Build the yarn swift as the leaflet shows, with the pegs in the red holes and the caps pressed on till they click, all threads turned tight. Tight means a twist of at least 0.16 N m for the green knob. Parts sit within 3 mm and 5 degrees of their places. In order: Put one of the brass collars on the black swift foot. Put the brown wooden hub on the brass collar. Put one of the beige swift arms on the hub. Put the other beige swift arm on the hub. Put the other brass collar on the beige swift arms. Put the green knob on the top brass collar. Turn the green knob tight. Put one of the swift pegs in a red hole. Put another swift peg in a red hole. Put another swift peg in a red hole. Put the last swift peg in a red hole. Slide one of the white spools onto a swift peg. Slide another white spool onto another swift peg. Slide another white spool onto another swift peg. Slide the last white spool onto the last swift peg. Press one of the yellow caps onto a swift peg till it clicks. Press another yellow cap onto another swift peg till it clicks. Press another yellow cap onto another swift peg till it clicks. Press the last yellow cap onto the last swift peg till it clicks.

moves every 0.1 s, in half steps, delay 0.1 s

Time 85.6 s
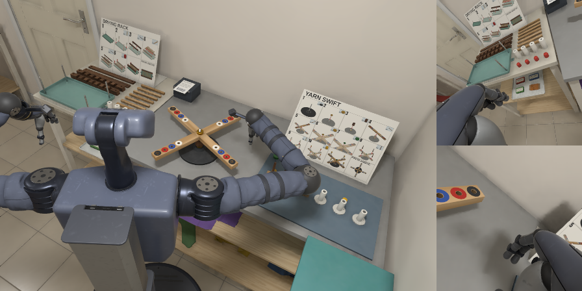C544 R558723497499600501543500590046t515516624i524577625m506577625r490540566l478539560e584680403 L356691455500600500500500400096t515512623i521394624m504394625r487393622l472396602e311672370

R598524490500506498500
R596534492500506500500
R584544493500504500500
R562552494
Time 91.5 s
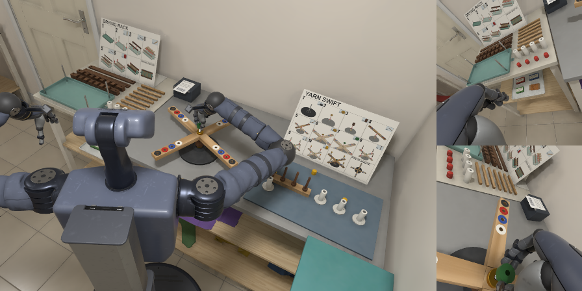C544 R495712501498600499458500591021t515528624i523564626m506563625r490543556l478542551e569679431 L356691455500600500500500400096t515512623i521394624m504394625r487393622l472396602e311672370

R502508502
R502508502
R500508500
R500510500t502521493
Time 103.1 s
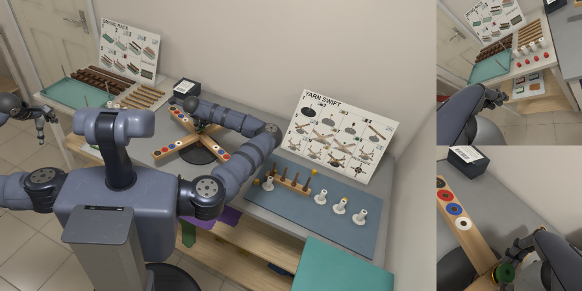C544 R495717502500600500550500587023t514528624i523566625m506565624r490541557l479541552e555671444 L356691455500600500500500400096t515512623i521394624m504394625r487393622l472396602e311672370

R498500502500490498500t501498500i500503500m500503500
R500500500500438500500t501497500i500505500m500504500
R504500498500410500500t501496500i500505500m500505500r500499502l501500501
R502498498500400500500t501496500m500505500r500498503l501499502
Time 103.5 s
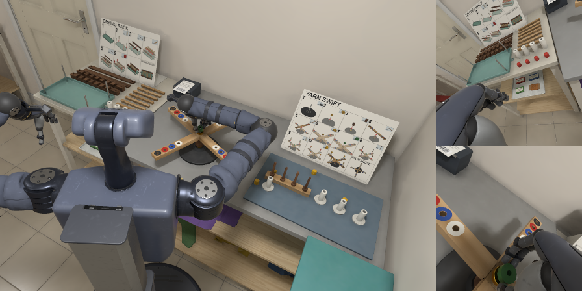C544 R494717502500600500550500587028t513525624i524569625m506568625r490541558l478540553e555668444 L356691455500600500500500400096t515512623i521394624m504394625r487393622l472396602e311672370

R500498500500396500500m500503500r500499506l501498503
R500500500500398500500l500499504
R502500500500406502500t501499500e533510463
R502500500500410502500r500500502l500501503
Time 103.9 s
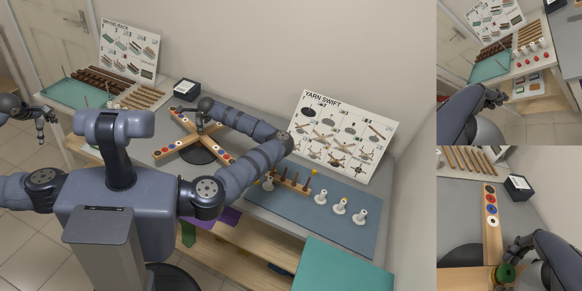C544 R495717502501600499477501597036t514522624i524572625m506573625r491539563l479538556e567672433 L356691455500600500500500400096t515512623i521394624m504394625r487393622l472396602e311672370

R502498502502412502500r500500502l500500502
R500498502500414502500t500501500i500499500m500499500r499501502l500500502
R500500502500412502500t500504500i500496500m500496500
R498500500500408502500
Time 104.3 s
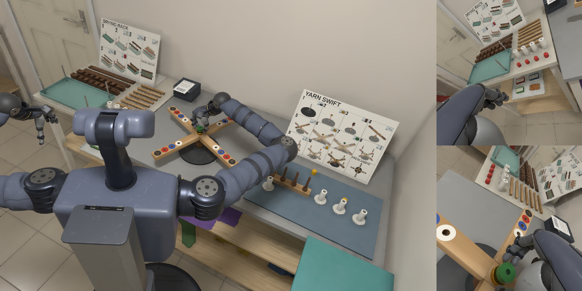C544 R495717502501600500422501563036t515521624i524572625m506572625r490540566l479539559e569674431 L356691455500600500500500400096t515512623i521394624m504394625r487393622l472396602e311672370

R500500500500410502500t500504500i500496500m500496500
R500500500500416500500t500503500i500496500m500496500e454508544
R500500500500456500500t500499500i500501500m500500501
R500498502500518500500t500505499i500498499m500499499r500500499l500500499
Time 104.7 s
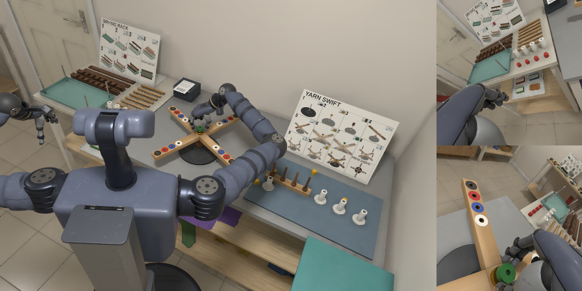C544 R495717502500600500400500502026t515526624i524567625m506567625r490540567l478539560e561678439 L356691455500600500500500400096t515512623i521394624m504394625r487393622l472396602e311672370

R500498500500566498500t501513497i499495499m500496498r500500497l501500497
R502500498500586498500t502521494i499491498m500491497
R500500498502590500500r500500497l501501497e535474461
R498498500502588500500t503518494i499490497m499491497r500500497l501501497
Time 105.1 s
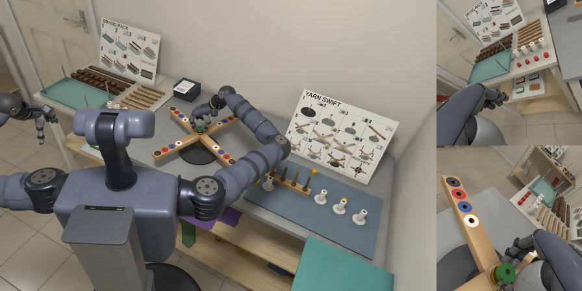C544 R495717502501600499407501537022t514529624i524566625m506566624r490540564l479539557e566677434 L356691455500600500500500400096t515512623i521394624m504394625r487393622l472396602e311672371

R498498500502586500500m499490497
R498500500500586500500t503518495m499491497r500500497l500500498
R498498500500586500500t503518495m500492497l500500498
R498498500500590500500t503517495i498492498r500501497l500500498
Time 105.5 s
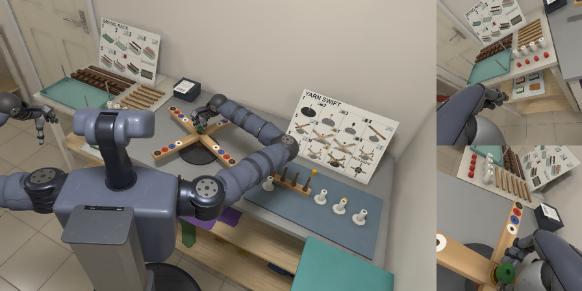C544 R495717502500600499448501586021t514528624i524565625m506565625r490540561l479540555e569672430 L356691455500600500500500400096t515512623i521394624m504394625r487393622l472396602e311672370

R498500500500598500500t503515496i498493499m500494498r500501497l500501498
R498500500500602498500t503513497i499494499
R498500502500604498500t503511498i499495499m500495499r500501498l500501499
R498500502500598498500t501506499i500497499m500497499r500501500
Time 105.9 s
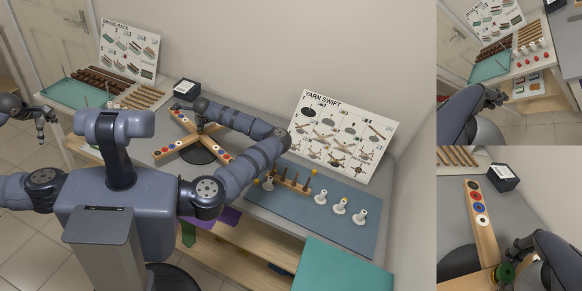C544 R495717502499600500517501599022t514528624i524565625m506565625r490541557l478541552e562670438 L356691455500600500500500400096t515512623i521394624m504394625r487393622l472396602e311672370

R498500500500588498500t500501500i500500499m500500499r500500501l500499501e432490549
R500500500498546498500t500499500i500502500m500502500l500499501e459472524
R500500500498482498500t501498499i500503500m500503500
R500500498498434498500t501497499i500504500m500503500
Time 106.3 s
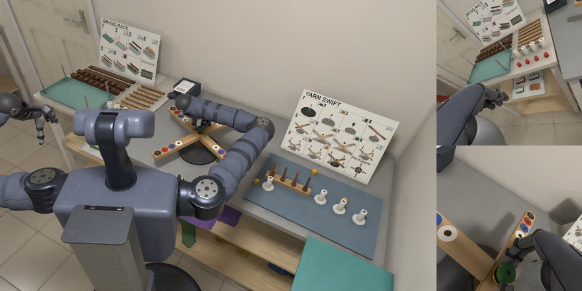C544 R495717502499600500567500574025t513526624i524566625m506567625r490541558l478540552e550667447 L356691455500600500500500400096t515512623i521394624m504394625r487393622l472396602e311672371

R504500498500408500500t501495500i500505500m500504500r500500502l501500502
R504500500500400500500i500504500m500504500r500500503l501498503
R502500500500398500500r500500504l501499505
R500500500500400500500i500502500r500500504e546514454
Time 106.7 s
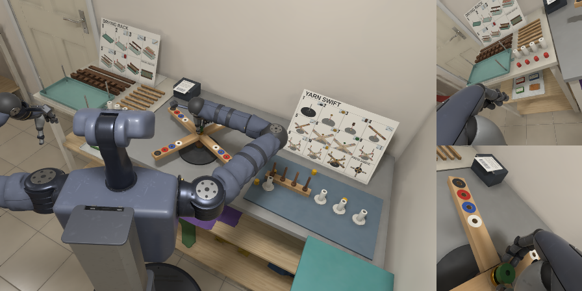C544 R495717502500600500513500599034t514522624i524571625m506571625r490541560l479539554e562669438 L356691455500600500500500400096t515512623i521394624m504394625r487393622l472396602e311672371

R500498500500406502500l500501503
R502498500500412502500r500500502l500500502
R502500500500414502500r500500502
R500500502500414502500t501501500m500499500r500499502l500500501
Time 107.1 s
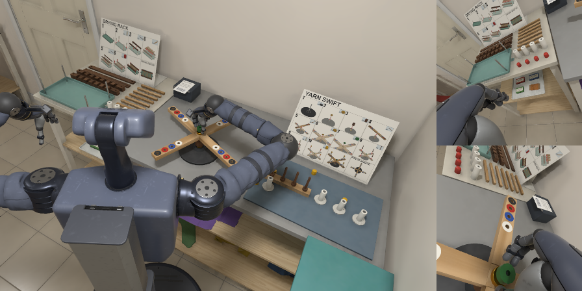C544 R495717502501600499453501588037t514521624i524573625m506572625r490541564l479539558e569672430 L356691455500600500500500400096t515512623i521394624m504394625r487393622l472396602e311672370

R500500502500412502500t501505500i500496500m500496500e481532523
R500500500500406500500
R500502500500408500500m500496500
R498500500500416502500t500503500i500496500m500496500
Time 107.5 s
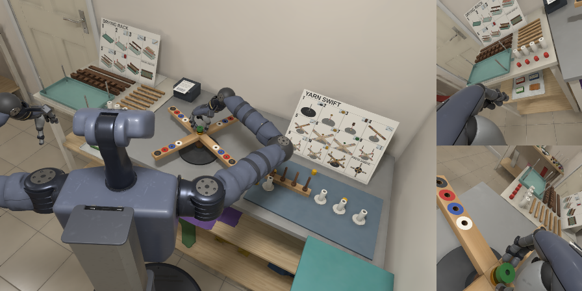C544 R495717502501600500405501533030t515525624i524570625m506569625r490540566l478539560e566677435 L356691455500600500500500400096t515512623i521394624m504394625r487393622l472396602e311672370

R498500500500440500500
R500500500500474500500t500503500i500499500m500499500
Rt500511497i499497499m500497498r500501498l500500498
Rt501519494i499494498m500493497r500500497l501500497
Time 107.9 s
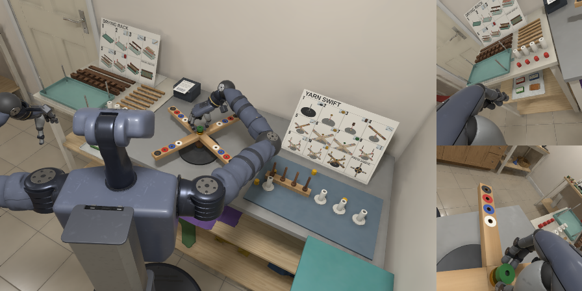C544 R495717502500600500401500490025t516526624i524567625m506566625r490540566l478539560e558680442 L356691455500600500500500400096t515512623i521394624m504394625r487393622l472396602e311672371

Rt501519494i499493498m500492497r500500497
R498500500500520498500t501519494i499492498m500490497r500500497l501501497
R498498500500550498500r500500497
R500498500502574500500r500500497l500500498e546488458
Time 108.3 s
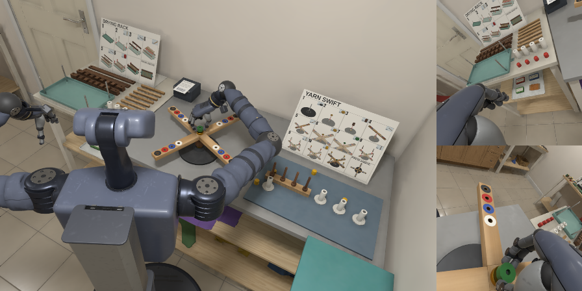C544 R495717502500600499400500495021t516529624i523565624m506565624r490540562l479539556e559680441 L356691455500600500500500400096t515512623i521394624m504394625r487393622l472396602e311672371

R500500500502588500500t501518494m499491497r500500497l500500498
R500500500500592500500t500516496i499495499m499492498l500500498
R500500500500588500500t500515496m500493498r500501497l500501498
R500500500500586500500t500514496l500501498
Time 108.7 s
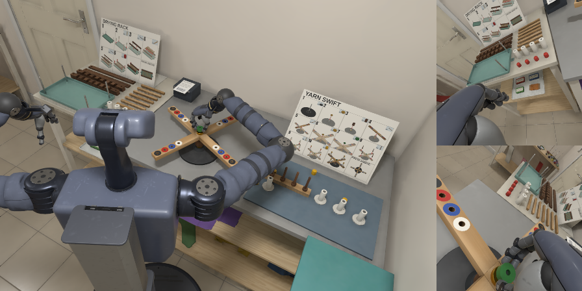C544 R495717502501600500416501554021t516529624i523565624m506565625r490540559l479540553e568677432 L356691455500600500500500400096t515512623i521394624m504394625r487393622l472396602e311672371

R500500500500588502500t500512497i500496499m500495498
R500500502500590500500t500508498i500498500m500496499r499501499l500501499
R500500502500594500500t501507499m500496499
R500500500500600500500t501506499i499499500r499501499
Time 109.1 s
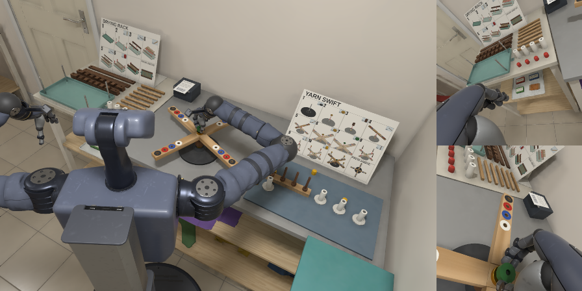C544 R495717502500600499465501594022t515528624i524565625m506566625r490541557l478541551e569673432 L356691455500600500500500400096t515512623i521394624m504394625r487393622l472396602e311672371

R500500502500602500500t501505499m500497499r500502499
R500502502500602498500t500504499i500499500m500498499r500501500e430486561
R500500500500596498500t500502500m500499500
R500500500498584498500t500501500i500501500m500501500r500499500e436488546
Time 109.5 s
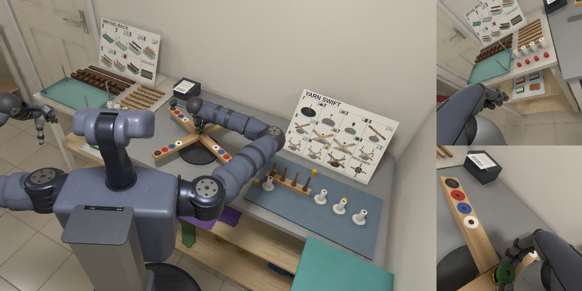C544 R495717502499600500530500596023t516527624i523566625m506566625r490543556l478542551e558671442 L356691455500600500500500400096t515512623i521394624m504394625r487393622l472396602e311672371

R500502500498534500500t501499500i500502500m500502500r500499500e471476517
R500500500498470500500t501498500i500504500m500503500
R502500498498426500500t501496500i500504500m500504500
R504500498500406500500t500495500i500505500m500504500r500499502l500499501
